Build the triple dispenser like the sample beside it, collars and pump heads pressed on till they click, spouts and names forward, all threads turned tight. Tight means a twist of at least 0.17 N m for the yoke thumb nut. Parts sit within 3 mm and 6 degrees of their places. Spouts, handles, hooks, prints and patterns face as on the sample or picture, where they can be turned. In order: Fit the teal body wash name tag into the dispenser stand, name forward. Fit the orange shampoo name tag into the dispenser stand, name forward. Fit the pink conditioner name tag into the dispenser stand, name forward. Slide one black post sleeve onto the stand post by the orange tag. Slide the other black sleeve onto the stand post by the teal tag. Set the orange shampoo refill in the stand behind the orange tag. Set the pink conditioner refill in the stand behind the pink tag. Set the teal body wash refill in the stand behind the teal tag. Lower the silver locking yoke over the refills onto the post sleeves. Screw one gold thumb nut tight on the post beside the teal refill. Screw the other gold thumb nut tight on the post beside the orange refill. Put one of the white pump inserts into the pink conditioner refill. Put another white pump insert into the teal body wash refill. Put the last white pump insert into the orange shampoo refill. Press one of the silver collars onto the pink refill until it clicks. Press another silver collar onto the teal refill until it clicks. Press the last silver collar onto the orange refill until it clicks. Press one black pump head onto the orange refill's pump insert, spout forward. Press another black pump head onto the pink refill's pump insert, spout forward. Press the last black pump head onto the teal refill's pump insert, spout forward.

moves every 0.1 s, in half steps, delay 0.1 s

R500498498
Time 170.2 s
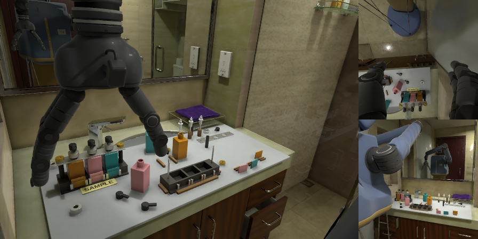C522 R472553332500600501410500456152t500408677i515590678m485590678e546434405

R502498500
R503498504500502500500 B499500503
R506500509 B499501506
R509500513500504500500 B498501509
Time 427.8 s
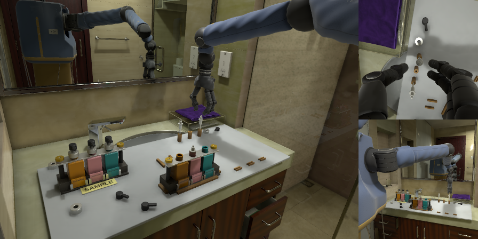C522 R533600536501600499568499427048t500464677i515534678m485535678e597485450

hold
hold
R501512496t500505500i500495500m500496500
R501528494
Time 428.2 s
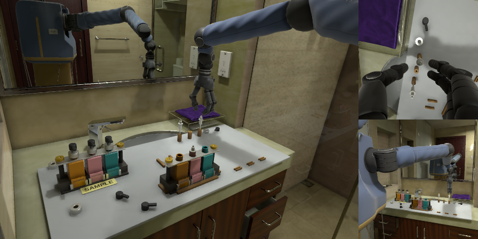C522 R532601536501600500568499427047t500465677i515534678m485534678e597485450

R501540494t500505500i500495500m500496500
R501542496t500505500i500495500m500496500
R502534498t500505500i500495500m500496500
R501522496t500505500i500495500m500496500
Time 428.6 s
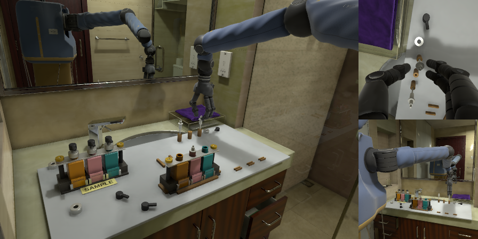C522 R533610535501600499568499427034t500472677i515527678m485529678e596490450

R499506496t500505500i500495500m500496500
Rt500505500i500495500m500496500
Rt500505500i500495500m500496500
Rt500505500i500495500m500496500
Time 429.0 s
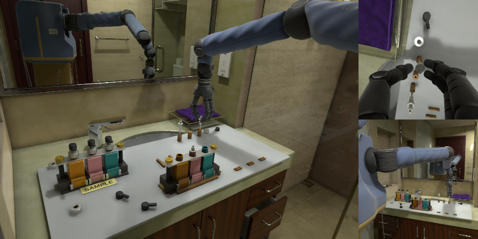C522 R533611535501600500568499427023t500478677i515521678m485524678e596491450

Rt500505500i500495500m500496500
Rt500505500i500495500m500496500
Rt500501500i500499500m500496500
Rt500499500m500496501
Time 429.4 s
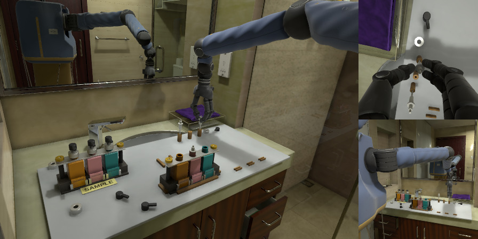C522 R533611535501600500568499427015t500482677i515518678m485520678e596491450

Ri500501499m500496500
Rt500504499i500497499m500500499
Rt500506498
hold
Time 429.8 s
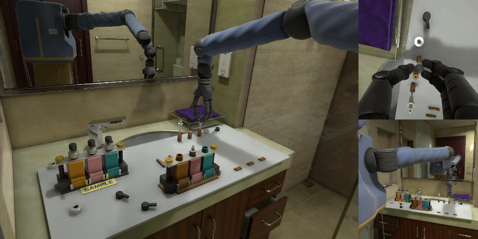C522 R533611535501600500568499427014t500482677i515518678m485519678e596491451

R499490496m500499500
R499476496t500503499i500496499m500498500
R499458496
R501440496
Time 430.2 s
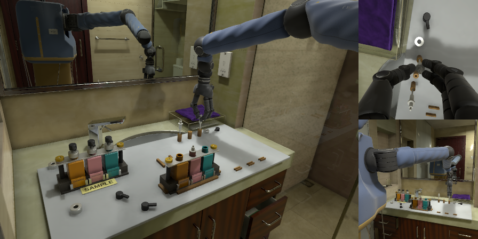C522 R532607535501600500568499427014t500482676i515518678m485520678e597489450

R502432489
R500434478
R499442455
R497452423
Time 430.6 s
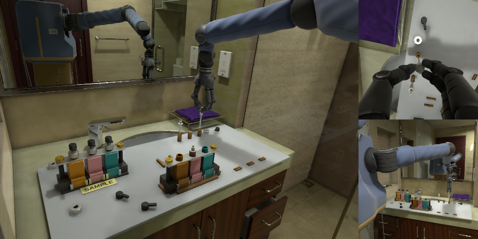C522 R532595531501600500568500427014t500482676i515518678m485520678e602481449

R495460395m500498499
R497468384500498500500m500497499e566478493
R494470381t500504499e563478489
R494472379i500496499
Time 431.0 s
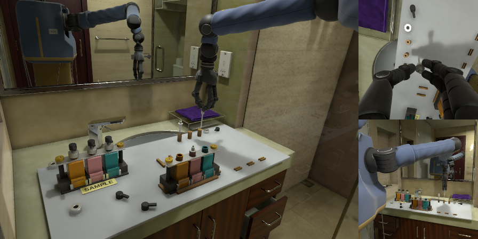C522 R532588509500600502569501427014t500482677i515518678m485519678e619475447

R494472381
R494474381
R494474381496498501500
R494474379e531492492
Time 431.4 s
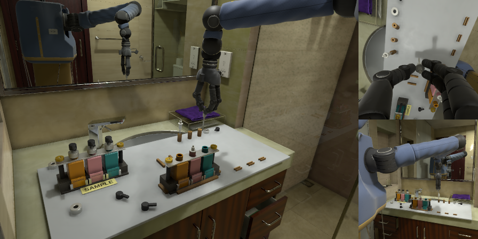C522 R531583485500600502569501428014t500483677i515518678m485519678e630473445

R494472381498498500500e523486491
R492472379e516478491
R493478385e506466489
R495484393e504472491
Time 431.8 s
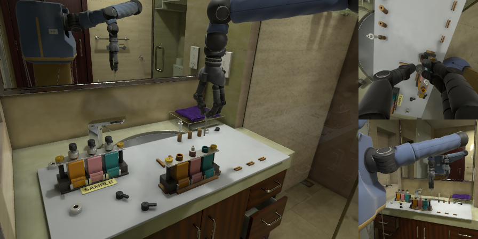C522 R530578461500600502570502428014t500483677i515517678m485519678e634467443

R496492411e505492497
R499504443e500506502
R498512470e499512504
R498508488e498508502
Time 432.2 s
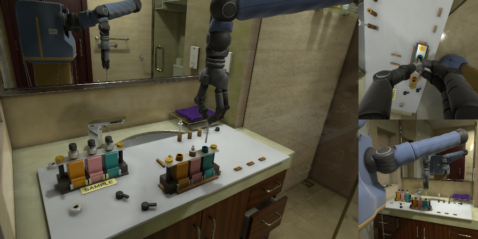C522 R530578448500600502570501428013t500483677i515517678m485519678e634466442

hold
hold
hold
R497508496
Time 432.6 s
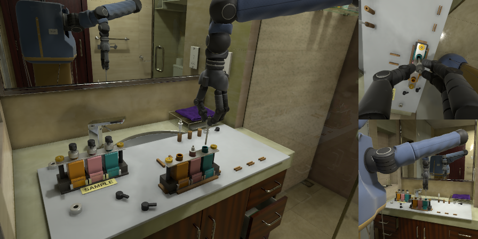C522 R529579448500600501570501428013t500483677i515517678m485519678e634466442

R495520497
R497536496
R499548496
R501556496e492528510
